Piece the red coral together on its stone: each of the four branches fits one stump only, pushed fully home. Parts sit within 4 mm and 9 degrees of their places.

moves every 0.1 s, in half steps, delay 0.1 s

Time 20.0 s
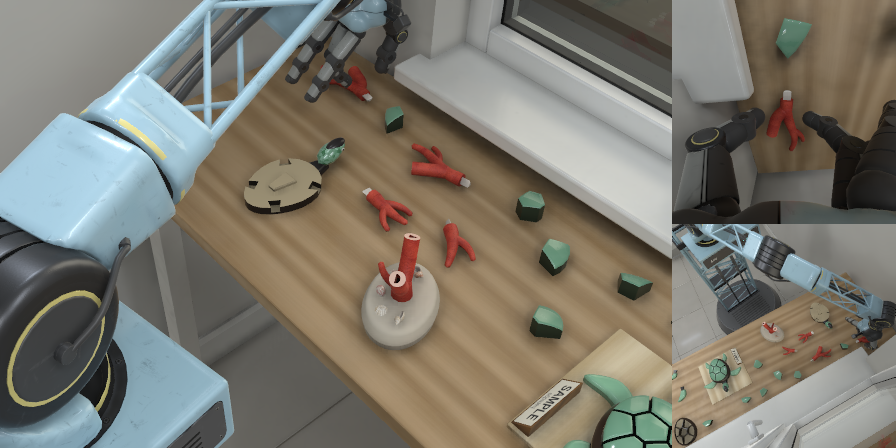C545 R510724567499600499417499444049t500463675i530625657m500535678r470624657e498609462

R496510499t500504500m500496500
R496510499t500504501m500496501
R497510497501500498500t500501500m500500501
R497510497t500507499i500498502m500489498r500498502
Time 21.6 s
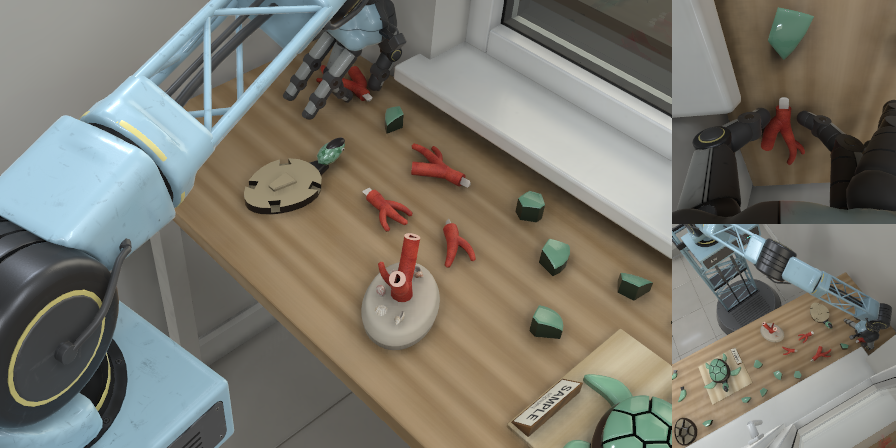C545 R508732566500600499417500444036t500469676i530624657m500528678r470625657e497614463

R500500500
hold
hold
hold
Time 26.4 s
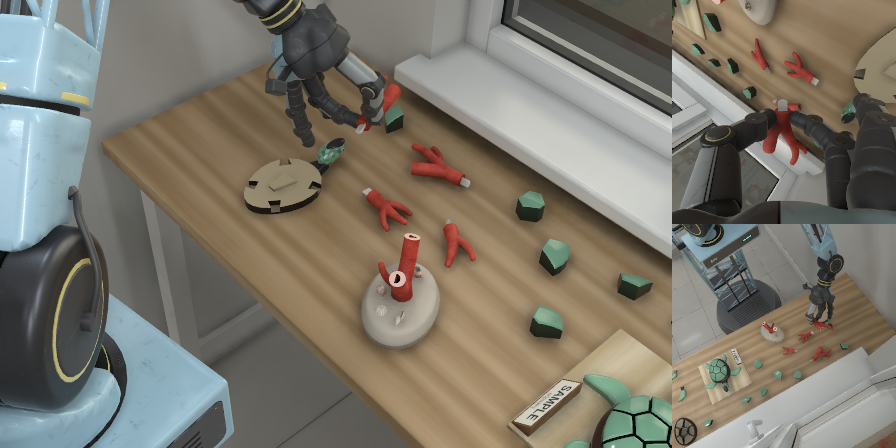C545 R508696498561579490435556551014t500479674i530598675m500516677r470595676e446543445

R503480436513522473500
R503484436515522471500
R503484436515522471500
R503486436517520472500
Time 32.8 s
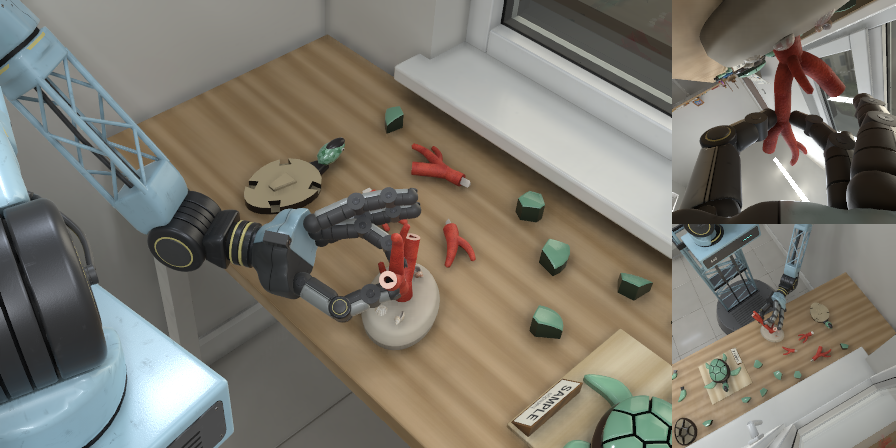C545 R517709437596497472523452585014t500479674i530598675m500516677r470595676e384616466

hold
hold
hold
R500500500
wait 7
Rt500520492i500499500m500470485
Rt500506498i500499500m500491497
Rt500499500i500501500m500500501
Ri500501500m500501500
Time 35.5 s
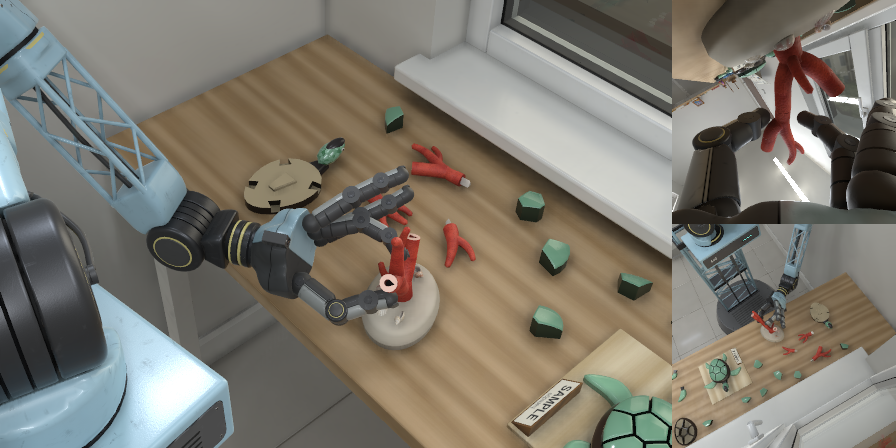C545 R515709438596497473523453585036t500469676i530620661m500528678r470624658e383616465

R460500515499500502500i500505496
R456496520493500508500i500502498
R459492525489500515500
R472490529484498524500i500501499
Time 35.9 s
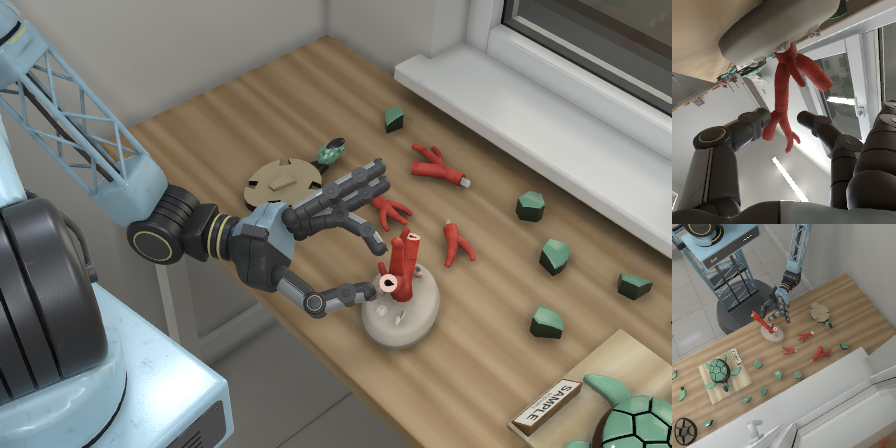C545 R507709441596500473524456586036t500469676i530623658m500528678r470625657e381608463

R491490529482498530500
R504492526480498531500i500503497e554408502
R511492526479496533500e563412501
R515490526479492533500e560414496
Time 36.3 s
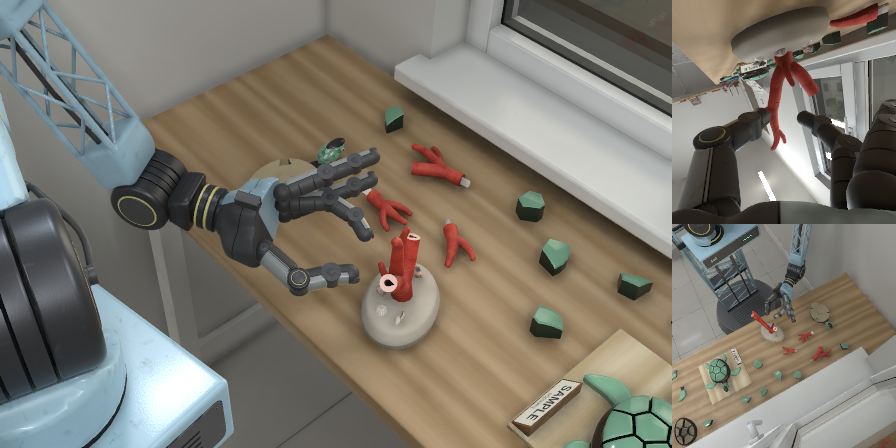C545 R505708447595515473530473591036t500469676i530623659m500528678r470625657e390590463

R518486524479490533500
R520484525480490531500
R521482527480488531500
R523482528480486531500
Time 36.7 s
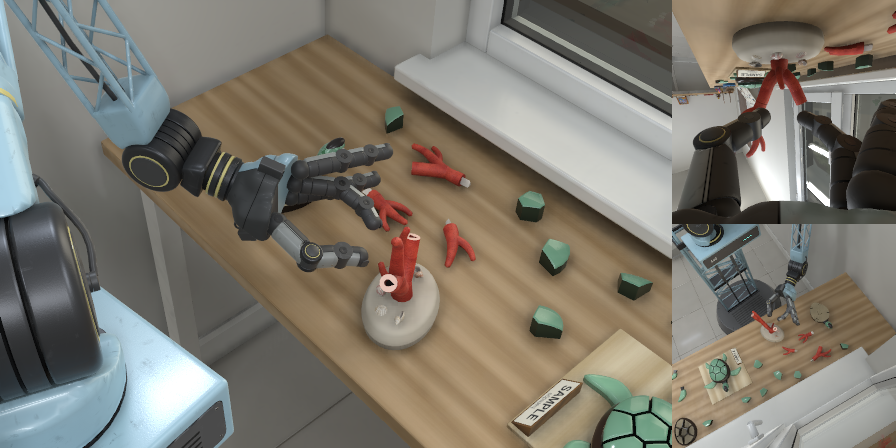C545 R509705452591533476528494596036t500469676i530622659m500528678r470624657e402574461

R525480527480484531500
R525480527482484530500
R527480529482482530500
R527482529483480528500
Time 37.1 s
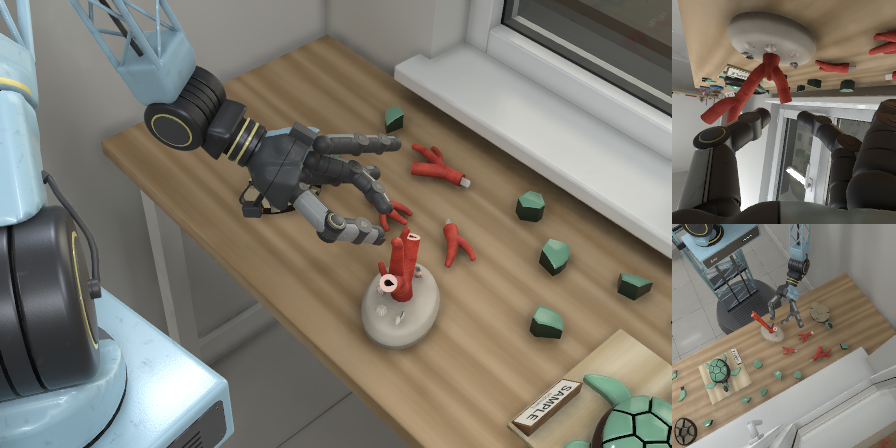C545 R513702458585549479516513598036t500469676i530622659m500528678r470624657e416559456

R529482528483478528500
R529484528485478529500
R529484528485476529500
R529486528485476527500
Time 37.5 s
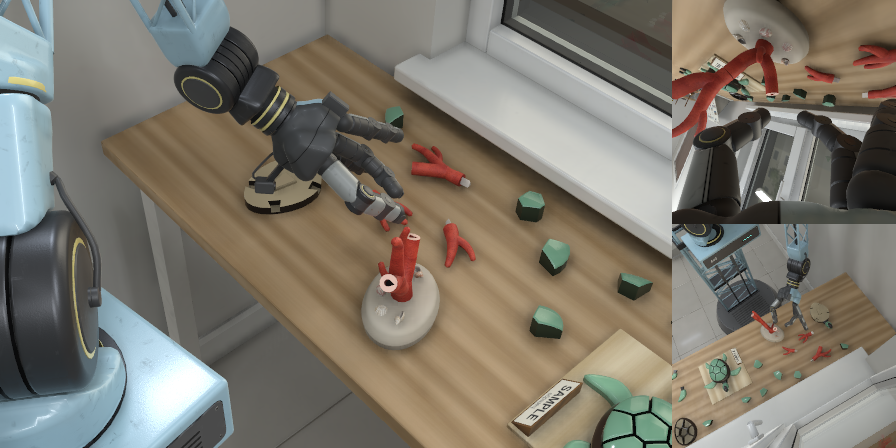C545 R519699464576563484498527596036t500469676i530622659m500528678r470624657e430547449

R528488525486474525500
R528490525488474526500
R528492523488472526500
R530494524488472524500
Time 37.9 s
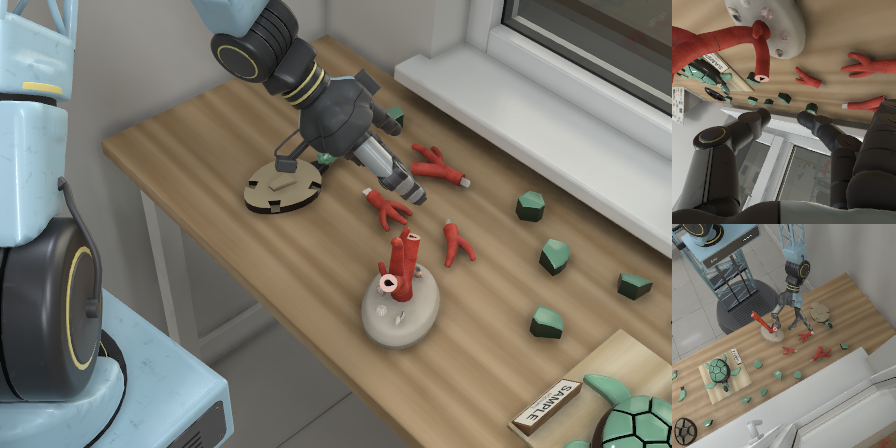C545 R524697469566574490475534591036t500469676i530622659m500528678r470624657e444540442

R529496522488470524500
R527500521490470524500
R528500519491470522500
R526504518492468520500
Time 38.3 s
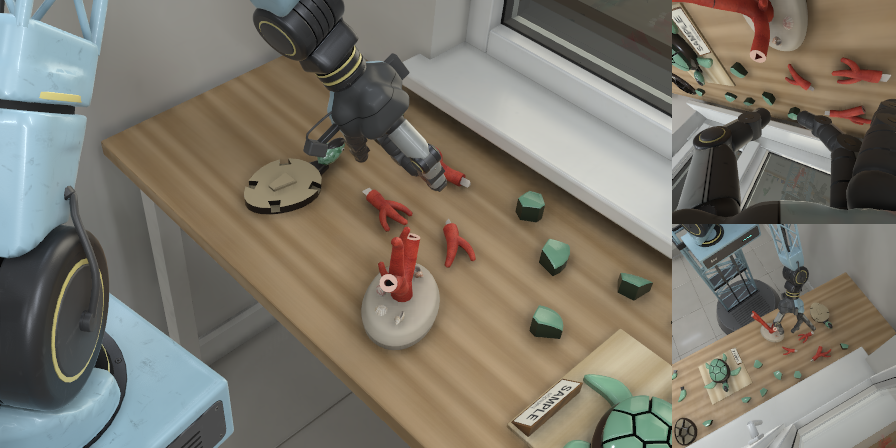C545 R529697474555584496452535580036t500469676i530622659m500528678r470624657e459536436

R524504518493468521500
R522506515493468521500
R524508512494468519500e581498462
R521512513497466518500e571502467
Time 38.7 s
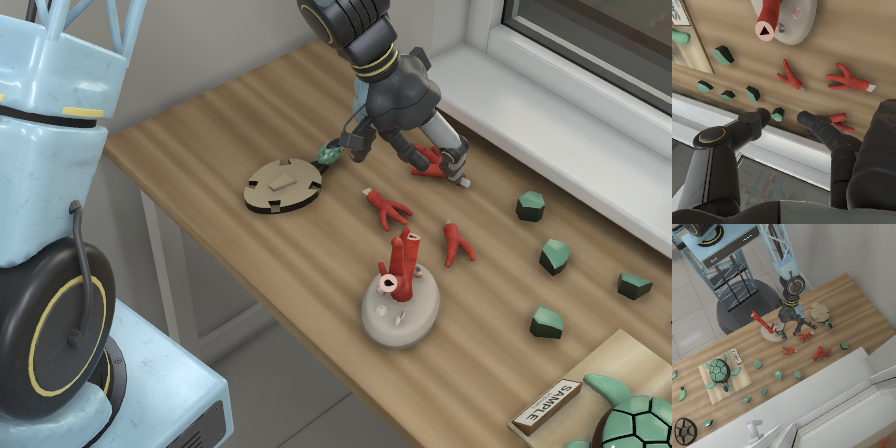C545 R534698477542591502431531565036t500469676i530622659m500528678r470624657e475534428

R520514510497466518500e571506466
R519514508497466518500e576510463
R519514506498466518500e580512458
R515516505499466516500e581514456
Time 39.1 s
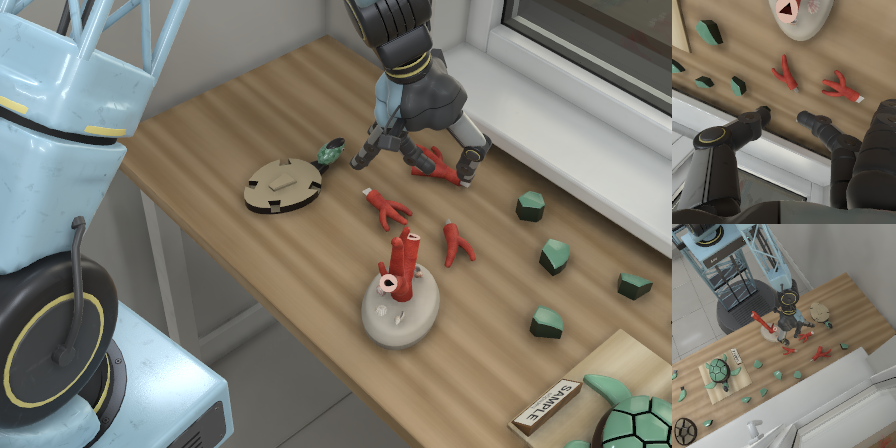C545 R537701480530595508414523546036t500469676i530622659m500528678r470624657e490536421

R514516502500468515500e581518454
R513518500502468515500e582522452
R513518500502466515500e581524450
R511516499504466516500e585530443
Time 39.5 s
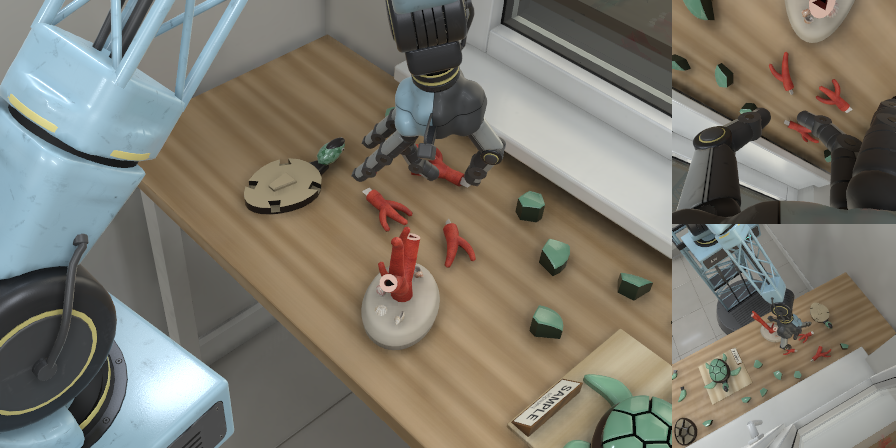C545 R540705480517598513404514525036t500469676i530622659m500528678r470624657e505540412

R508518496504466516500e588536437
R508522494504468514500e591542436
R510528495505470512500
R510536495505474510500
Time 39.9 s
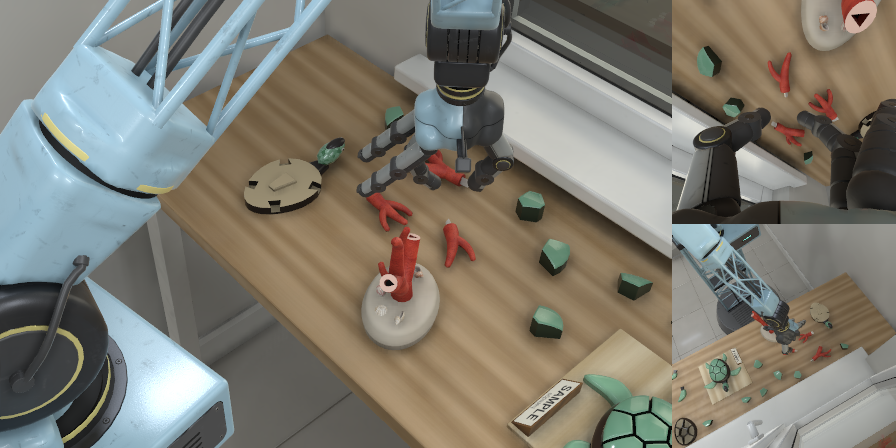C545 R541709480504598517400504502036t500469676i530622659m500528678r470624657e522548401

R508540496506478508500
R505542497505486506500
R504542499503492505500
R504538501501496503500
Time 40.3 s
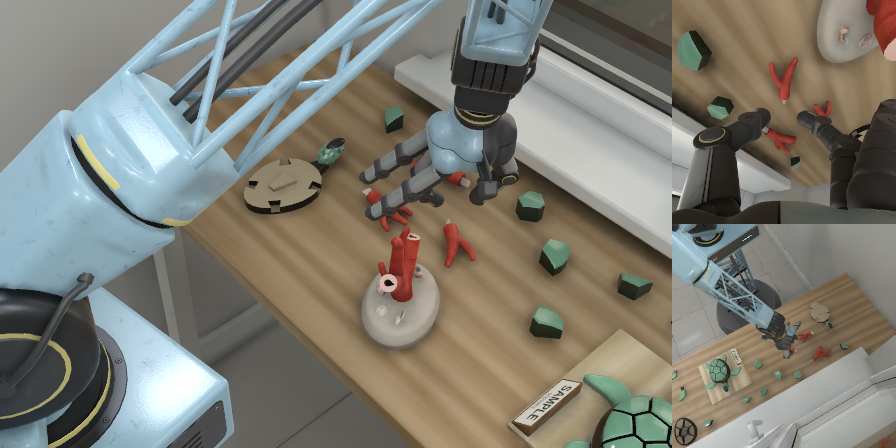C545 R542717479497598520401499488036t500469676i530622659m500528678r470624657e533558396

R504534501
R502526501
R501518498
R500508500
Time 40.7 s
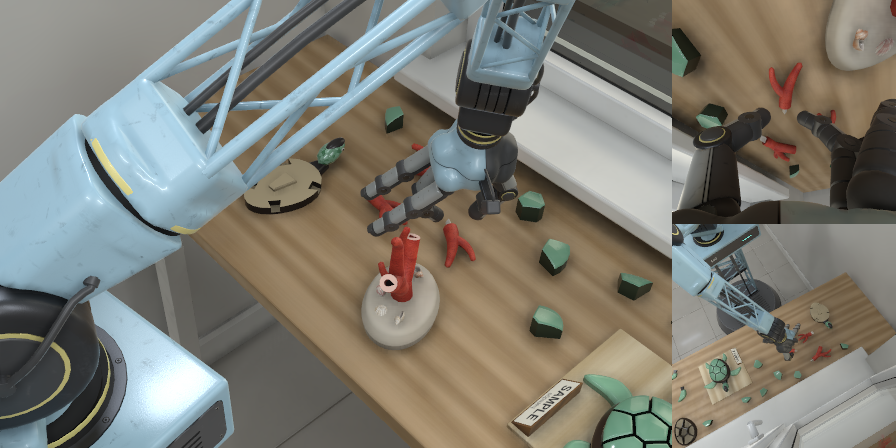C545 R543723479496598520401498487036t500469676i530622659m500528678r470624657e535562398

hold
hold
hold
hold
